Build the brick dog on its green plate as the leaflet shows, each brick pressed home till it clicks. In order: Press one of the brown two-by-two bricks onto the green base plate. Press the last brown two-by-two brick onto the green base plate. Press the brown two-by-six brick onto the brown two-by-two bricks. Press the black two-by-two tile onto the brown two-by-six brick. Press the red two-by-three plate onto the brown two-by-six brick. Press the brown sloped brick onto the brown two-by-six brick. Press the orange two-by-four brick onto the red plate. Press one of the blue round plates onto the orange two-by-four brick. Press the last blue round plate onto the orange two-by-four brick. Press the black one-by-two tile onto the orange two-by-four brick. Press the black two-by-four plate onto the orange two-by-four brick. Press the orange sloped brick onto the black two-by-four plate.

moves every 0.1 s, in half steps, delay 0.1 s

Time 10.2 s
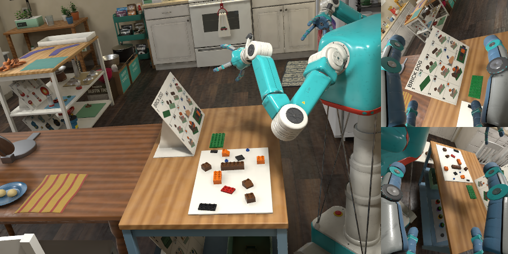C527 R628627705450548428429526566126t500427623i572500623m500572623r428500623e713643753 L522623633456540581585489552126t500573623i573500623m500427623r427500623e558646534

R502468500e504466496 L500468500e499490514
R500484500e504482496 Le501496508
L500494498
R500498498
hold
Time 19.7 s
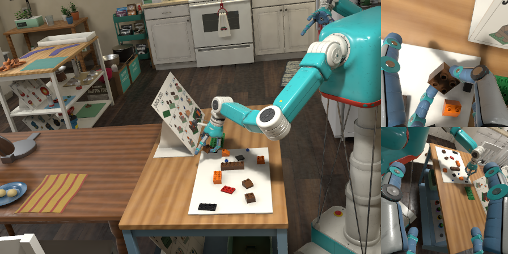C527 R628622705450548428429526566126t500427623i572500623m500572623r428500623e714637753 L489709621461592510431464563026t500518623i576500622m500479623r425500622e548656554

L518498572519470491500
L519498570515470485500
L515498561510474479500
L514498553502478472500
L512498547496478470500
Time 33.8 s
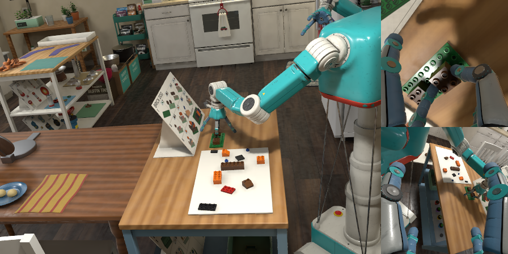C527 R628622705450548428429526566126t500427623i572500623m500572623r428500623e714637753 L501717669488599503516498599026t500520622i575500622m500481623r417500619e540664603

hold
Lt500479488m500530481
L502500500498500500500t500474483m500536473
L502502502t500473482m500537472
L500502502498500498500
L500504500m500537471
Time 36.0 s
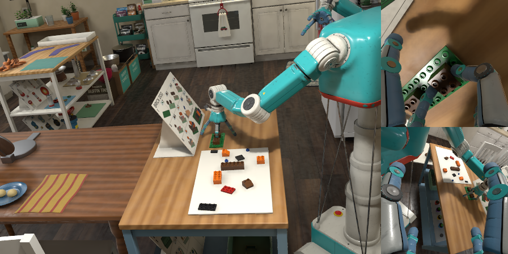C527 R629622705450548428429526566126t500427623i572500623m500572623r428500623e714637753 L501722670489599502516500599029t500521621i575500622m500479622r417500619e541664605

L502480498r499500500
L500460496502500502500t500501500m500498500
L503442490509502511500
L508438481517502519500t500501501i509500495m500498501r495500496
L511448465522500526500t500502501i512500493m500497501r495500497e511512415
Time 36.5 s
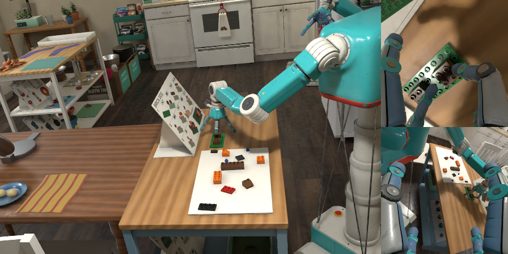C527 R628622705450548428429526566126t500427623i572500623m500572623r428500623e714637753 L501715669486599505516497599033t500523621i575500622m500477622r417500619e540663601

L516462449524500530500t500503502i513500492r491500493
L519472437524500532500i512500492r493500495
L522478427520500532500t500502501i509500493r495500496
L527486414514498527500i507500494m500499500r493500494e545500387
L532490400506496521500t500501500r496500496e551492390
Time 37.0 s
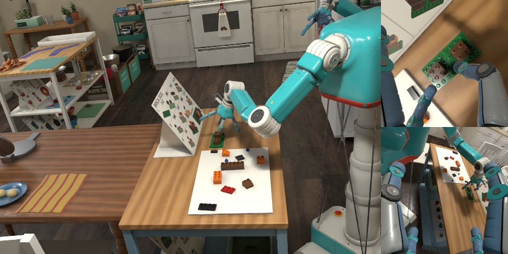C527 R628622705450548427429526566126t500427623i572500623m500572623r428500623e714637753 L505705655460588524519483597039t500526623i592500612m500474623r409500613e545665573

L530492394497494510500i503500498r494500495
L528494396488494499500
L526498402481496484500r497500497
L525498408478496474500r498500498
L526498404478494472500
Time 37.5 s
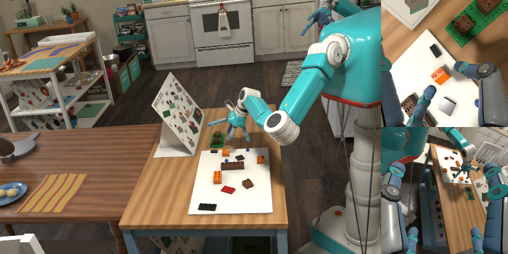C527 R628622705450548428429526566126t500427623i572500623m500572623r428500623e714637753 L513703628455587518516488598040t500527623i597500608m500473623r405500609e555658548

L528498398480494478500e524454446
L528498396485496491500e545460437
L528500400492498501500
L525502414496498504500
L519500433498498504500
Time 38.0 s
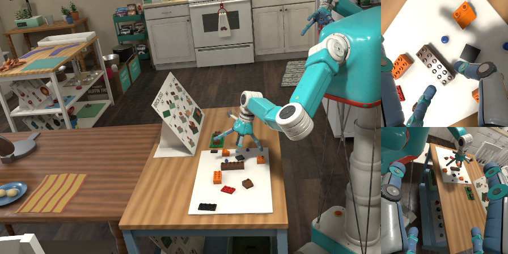C527 R628622705450548428429526566126t500427623i572500623m500572623r428500623e714637753 L521704601467594503512501599040t500527623i596500609m500473623r404500609e564645532

L511500465500500504500
L503500488
hold
L500498500
L498500502500500498500t500502500m500498500
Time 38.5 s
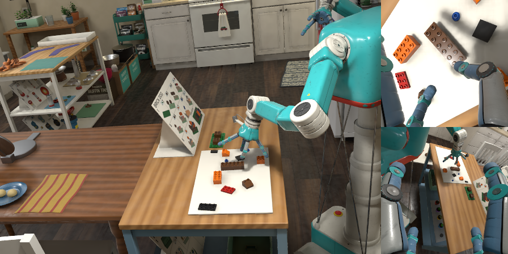C527 R628622705450548428429526566126t500427623i572500623m500572623r428500623e714637753 L523704592465594502511502599040t500527623i596500609m500473623r404500609e572641526

L483512509499500486500
L465522517498500474500t500501500
L456528523498500468500
L458532523498500468500
L469536518498500468500
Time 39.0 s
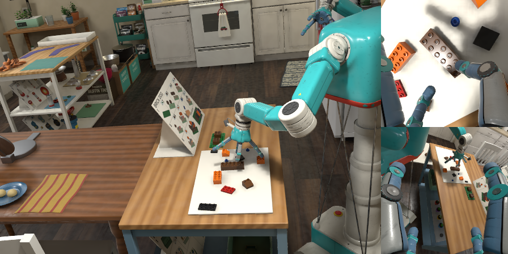C527 R628622705450548428429526566126t500427623i572500623m500572623r428500623e714637753 L517709595480598501511501599044t500529623i596500609m500472623r404500608e562642532

L477542510498500472500
L488540505499500484500
L498534502
L502518500
L500504500500500500500
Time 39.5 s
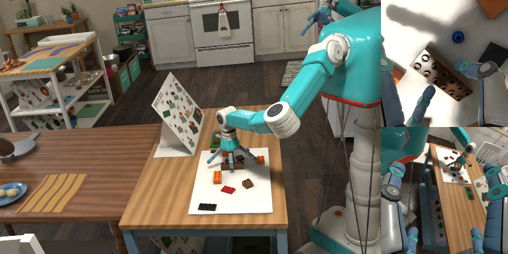C527 R628622705450548428429526566126t500427623i572500623m500572623r428500623e714637753 L512720598500600500511500599044t500528623i596500609m500471623r404500608e554648542

hold
hold
L500496498t500496500m500504500
L498496496t500495500
Lt500495500m500504500
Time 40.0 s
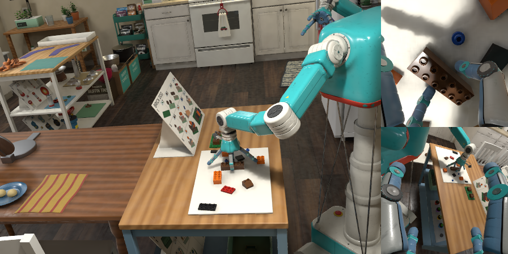C527 R628622705450548428429526566126t500427623i572500623m500572623r428500623e714637753 L512720598500600500511500599043t500528623i596500609m500472623r404500608e554648542

Lt500495500m500505500
Lt500495500
Lt500495500m500505500
Lt500495500m500505500
Lt500494497m500509496r501500501
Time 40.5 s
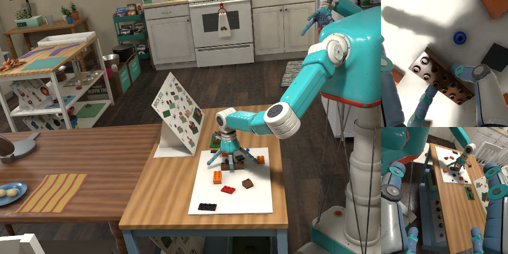C527 R628622705450548428429526566126t500427623i572500623m500572623r428500623e714637753 L512720598500600500511500599030t500520624i596500609m500477623r404500608e554648542

Lt500483490i498500502m500524486r504500504
Lt500474482i495500504m500536473r505500504
Lt500473481i493500505m500537472r505500504
Li494500505m500537472r505500504
L500496500i495500504r505500504
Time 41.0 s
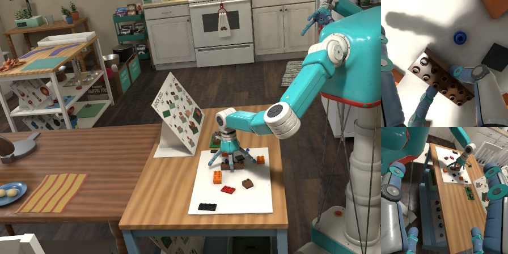C527 R628622705450548428429526566126t500427623i572500623m500572623r428500623e714637753 L512720597500600500511500599025t500518622i590500613m500480622r409500613e554648542

L500478500i494500504r506500504
L502460500500502502500t500474483r506500504
L504450504501510510500i496500503r505500503
L507450509501520516500i495500503r506500503e505476482
L510456523500528520500
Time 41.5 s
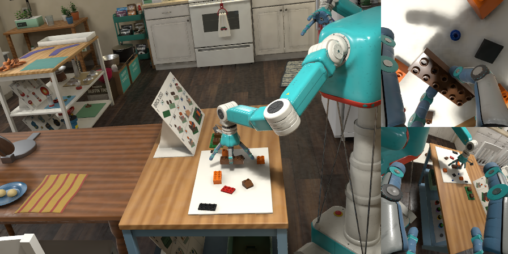C527 R628622705450548428429526566126t500427623i572500623m500572623r428500623e714637753 L512712598495600500517501599025t500518622i584500618m500479622r416500618e553644540

L515466535500530522500i499500501r505500502
L519478544500532522500i499500500r505500502
L520486548500532520500
L522490552501534518500i500500499
L522492554501534516500i498500501
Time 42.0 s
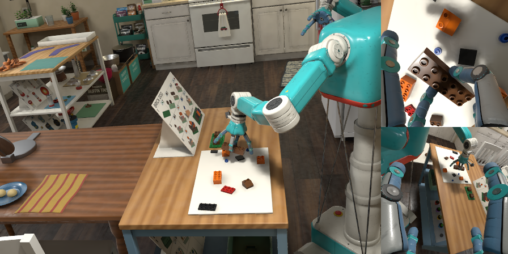C527 R628622705450548428429526566126t500427623i572500623m500572623r428500623e714637753 L516706609477597505544506590025t500518622i580500620m500479622r424500621e552641539

L522496556499536514500i496500502r501500501
L520498558497536512500
L513498561497536512500
L507496561499536512500
L501496558501536514500
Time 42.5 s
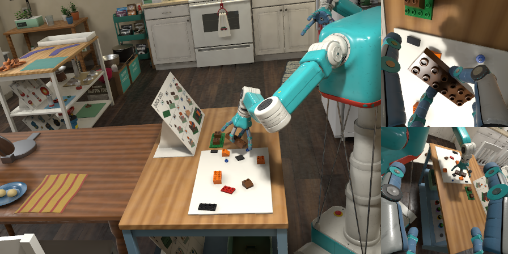C527 R628622705450548428429526566126t500427623i572500623m500572623r428500623e714637753 L521706625467594513570515570025t500518622i577500622m500479622r425500622e547644547

L496498556501534518500
L490498553500532522500
L484498551500530520500
L476498548493530510500
L470498546486530501500
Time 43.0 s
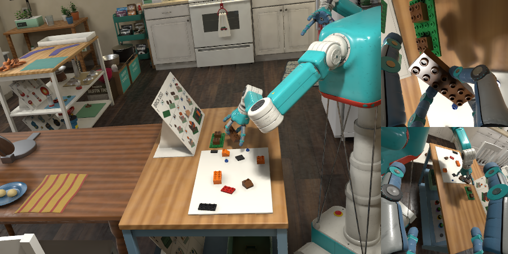C527 R629622705450548428429526566126t500427623i572500623m500572623r428500623e714637753 L517706642458588524586529543025t500518622i576500622m500479622r425500622e541648558

L469496542483530493500
L469496536479526484500e470492554
L469496532477524480500e473496558
L472498530480524478500
L472496530480524476500
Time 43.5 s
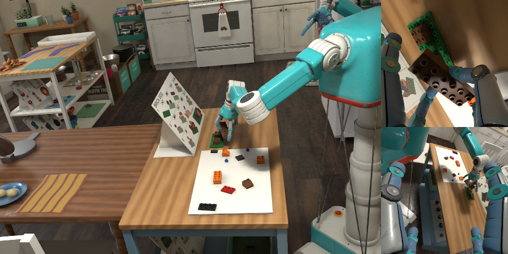C527 R628622705450548428429526566126t500427623i572500623m500572623r428500623e714637753 L509706651474595516596524517025t500518622i576500622m500479622r425500622e534646570

L474498530480522476500
L474500530480522476500
L474504530482524477500
L476512528487526483500
L478520524493524489500
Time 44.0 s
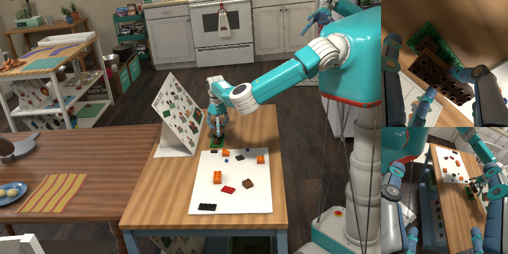C527 R628622705450548428429526566126t500427623i572500623m500572623r428500623e714637753 L502707659497600502600503493025t500518622i576500622m500479622r425500622e529645589

L487522513496514496500
L496520504
L500514500
L500508498
hold
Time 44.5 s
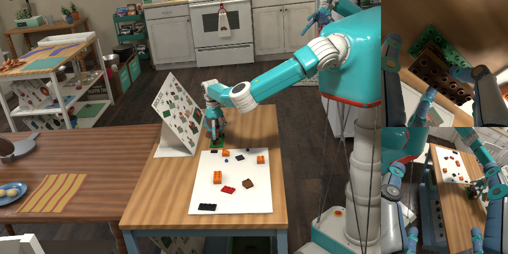C527 R628622705450548428429526566126t500427623i572500623m500572623r428500623e714637753 L500713662501600500599499484025t500518622i576500622m500479622r425500622e530647598

hold
hold
L502498500
L506500500500502502500
L506502500
L504502500
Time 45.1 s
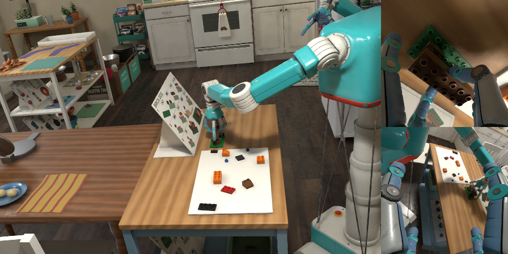C527 R628622705450548428429526566126t500427623i572500623m500572623r428500623e714637753 L500714662500600500599500484025t500518622i576500622m500479622r425500622e530648597

L502510498
L502522498
L502526498
L500522498
L500522498
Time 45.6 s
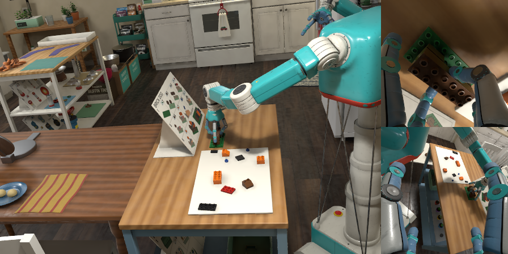C527 R629622705450548428429526566126t500427623i572500623m500572623r428500623e714637753 L501716662499600500599501483025t500518622i576500622m500480622r425500622e531649598

hold
L502520498
hold
L500520498
L500520498
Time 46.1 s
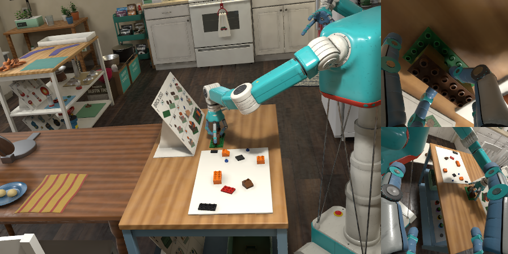C527 R629622705450548428429526566126t500427623i572500623m500572623r428500623e714637753 L501717662499600500599501483025t500518622i576500622m500480621r425500622e531649598

L502522498
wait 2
L500500500t500486493m500521490
L500500498t500501500m500501500
Lt500502500m500499500
Lt500502500m500498500
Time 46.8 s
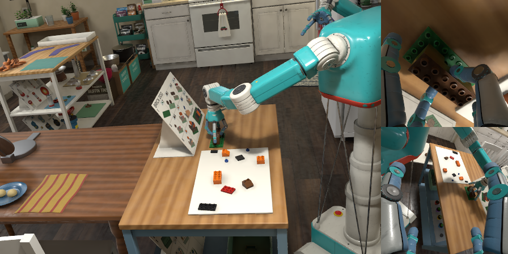C527 R628622705450548428429526566126t500427623i572500623m500572623r428500623e714637753 L500717662500600500599500483028t500520622i576500622m500479622r425500622e531649598

Lt500503500m500497500
L502494498t500509500i506500497m500493500r494500497
L502464498t500510501i512500493m500490501r488500494
L500438498i513500492m500493501r486500491
L500452500i511500493r486500490
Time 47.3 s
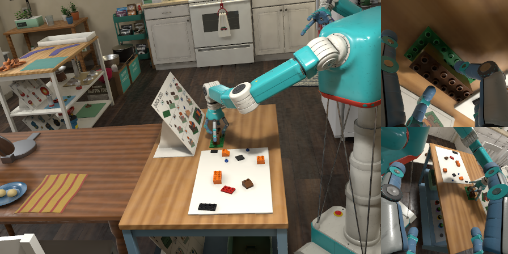C527 R628622705450548428429526566126t500427623i572500623m500572623r428500623e714637753 L501713662500600500599500483045t500529623i583500618m500471623r417500618e530648597

Lt500502500i510500493
Lr492500494
L500498498i504500496
hold
Li503500497
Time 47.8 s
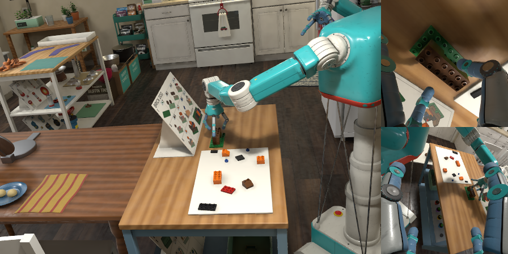C527 R628622705450548428429526566126t500427623i572500623m500572623r428500623e714637753 L501709662500600500599500483050t500532623i594500611m500469623r407500612e529645597

Lr497500497
Li503500497r497500497
Li503500497
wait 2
L502496498t500502501m500497501
Lt500512503m500488503
Lt500524504m500473503
L500498498t500535500i502500498m500465500
Lm500470497
Lt500518496
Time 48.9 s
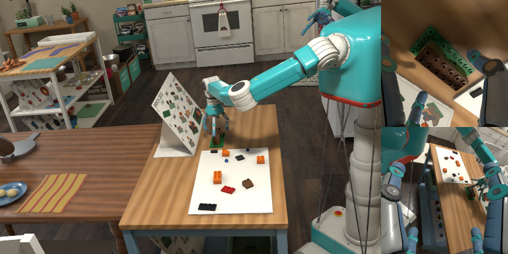C527 R628622705450548428429526566126t500427623i572500623m500572623r428500623e714637753 L501709662500600500599500483096t500555627i593500611m500446627r406500611e529645596

Lt500508497i502500498
Li502500498
Lt500501500i504500496
L503490492504500506500t500489501m500508500
L507480483511500517500t500486500m500512500
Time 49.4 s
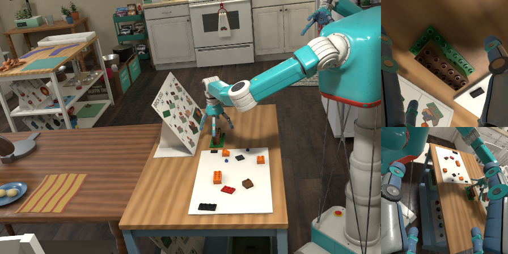C527 R628622705450548428429526566126t500427623i572500623m500572623r428500623e714637753 L501709662500600500599500483126t500573623i591500613m500428623r406500611e529645596

L512476471516500525500m500511500
L515482465520500530500t500493499m500510499
L517490463520500532500t500495500m500510500
L517494463520500532500t500495500m500511500r498500498e518494423
L517496459520498532500t500495500m500512500
